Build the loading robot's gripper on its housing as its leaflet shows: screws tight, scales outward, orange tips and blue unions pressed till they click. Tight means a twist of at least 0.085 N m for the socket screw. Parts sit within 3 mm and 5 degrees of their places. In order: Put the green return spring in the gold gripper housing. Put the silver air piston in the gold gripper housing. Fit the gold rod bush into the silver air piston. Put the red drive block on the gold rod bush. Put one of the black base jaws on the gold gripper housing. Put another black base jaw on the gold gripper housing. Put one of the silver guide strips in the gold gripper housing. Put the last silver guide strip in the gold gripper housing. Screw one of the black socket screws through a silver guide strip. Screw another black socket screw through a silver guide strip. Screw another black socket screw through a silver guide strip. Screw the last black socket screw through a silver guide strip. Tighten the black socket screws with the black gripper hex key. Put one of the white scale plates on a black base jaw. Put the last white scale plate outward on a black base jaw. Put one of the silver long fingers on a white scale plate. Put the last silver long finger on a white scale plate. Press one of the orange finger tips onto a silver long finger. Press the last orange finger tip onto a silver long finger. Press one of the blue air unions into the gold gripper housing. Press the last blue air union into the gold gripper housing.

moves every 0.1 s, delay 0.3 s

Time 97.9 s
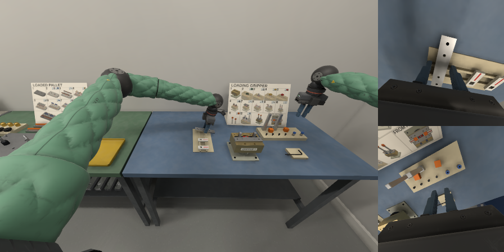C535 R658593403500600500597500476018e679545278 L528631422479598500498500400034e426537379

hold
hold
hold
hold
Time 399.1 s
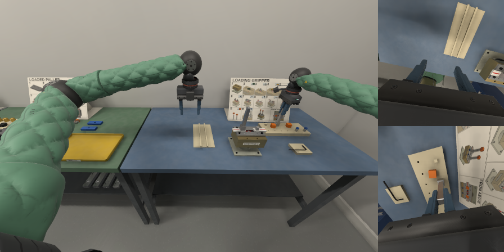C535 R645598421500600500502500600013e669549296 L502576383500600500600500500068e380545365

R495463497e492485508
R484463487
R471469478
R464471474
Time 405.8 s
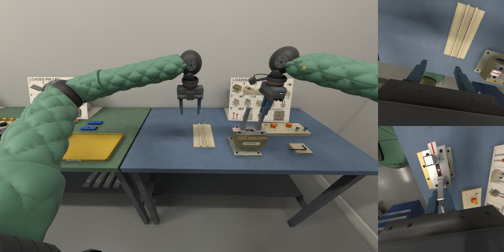C535 R586572378500600500503500600013e673536288 L502576384500600500600500500068e380545366

hold
hold
hold
hold
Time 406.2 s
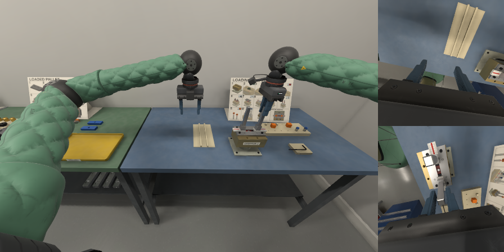C535 R586573378501600500503500600023e673536288 L502576384500600500600500500068e380545366

R500492498500500500510
R500484499
R500471500
R502463502
R516474512500501500500
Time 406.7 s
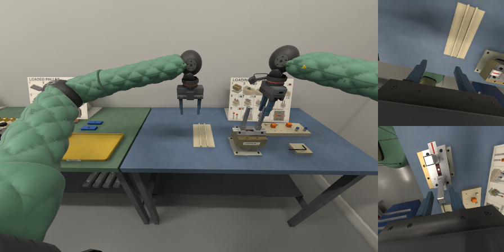C535 R587572377501600500503500600038e673535288 L502576384500600500600500500068e380545366

R529494522500502500500
R536512527500503500500e500508503
R537523527500503500500
R536528526501503500500
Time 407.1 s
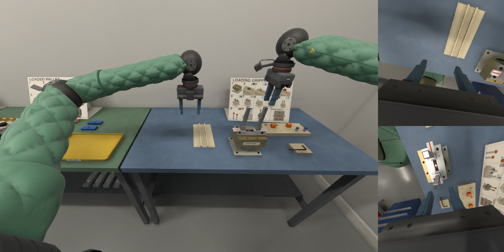C535 R592560382501600500504500600038e672531289 L502575384500600500600500500068e381545366

R533530524501504500500
R531531523500504500500
R530533523501503499500
R530534523501503499500
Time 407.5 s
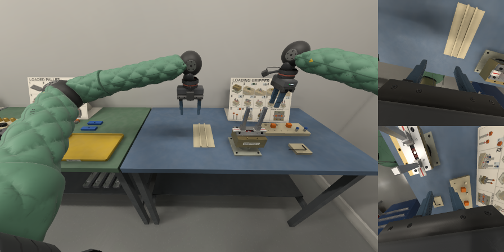C535 R608571394500600500509500600038e673536288 L502576384500600500600500500068e380545366

R529534522501503500500
R530536522501503500500e494515512
R529536521501503500500
R525535519500503499500
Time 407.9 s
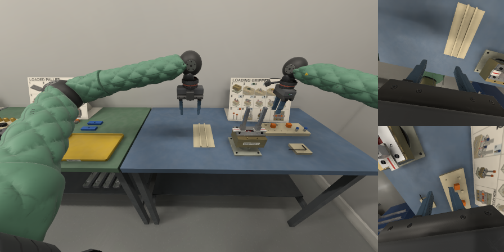C535 R620584403500600499513501599038e674543289 L502576384500600500600500500068e380545366

R520532516500502499500
R513524511
R506514505501501500500
R501506501
